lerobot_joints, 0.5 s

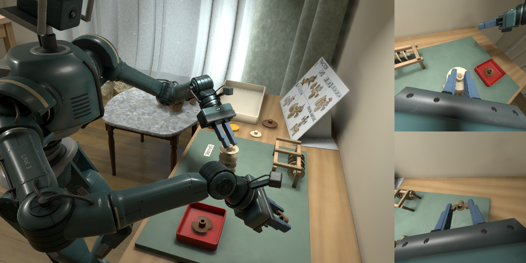R joints 79 50 -76 82 -113 44 -154, 684 -266 1012, 75 24 -61, 24 -97 -9, 37. L joints 55 25 -46 104 -126 66 9, 555 2 1026, 53 -62 -58, -76 -65 1, 18. Torso joints 383. Base. Camera 520 -787 1527, -7 85 -51, 99 13 7
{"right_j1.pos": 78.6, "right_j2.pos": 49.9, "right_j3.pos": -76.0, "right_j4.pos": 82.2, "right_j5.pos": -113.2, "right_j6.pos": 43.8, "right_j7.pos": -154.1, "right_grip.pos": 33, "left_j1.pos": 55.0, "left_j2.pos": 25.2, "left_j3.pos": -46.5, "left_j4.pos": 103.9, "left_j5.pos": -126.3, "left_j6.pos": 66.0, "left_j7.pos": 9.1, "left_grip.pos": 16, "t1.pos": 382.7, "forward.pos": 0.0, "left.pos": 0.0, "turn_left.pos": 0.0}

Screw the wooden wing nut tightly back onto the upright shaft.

{"right_j1.pos": 78.6, "right_j2.pos": 49.9, "right_j3.pos": -76.0, "right_j4.pos": 82.2, "right_j5.pos": -113.2, "right_j6.pos": 43.8, "right_j7.pos": -154.1, "right_grip.pos": 25, "left_j1.pos": 54.2, "left_j2.pos": 25.2, "left_j3.pos": -46.9, "left_j4.pos": 103.3, "left_j5.pos": -126.5, "left_j6.pos": 65.4, "left_j7.pos": 8.7, "left_grip.pos": 1, "t1.pos": 382.8, "forward.pos": -0.2, "left.pos": 0.3, "turn_left.pos": 0.0}
